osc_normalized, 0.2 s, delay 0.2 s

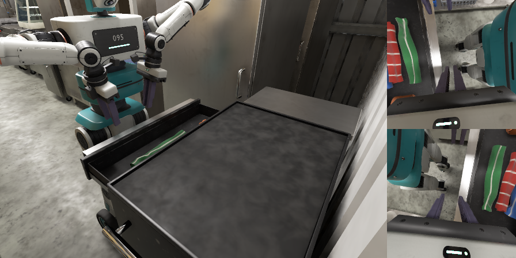R 273 -170 988, -15 19 -97, 99 0 -15, 44. L 265 11 982, -13 -19 -97, -99 0 13, 13. Base. Camera 950 -537 1382, -52 67 -53, 79 62 0

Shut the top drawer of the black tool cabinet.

[0.000, 0.000, 0.000, 0.000, 0.000, 0.000, 0.31, -0.011, -0.001, -0.076, 0.001, -0.034, 0.001, 1.00, 0.000, 0.000, 0.000]
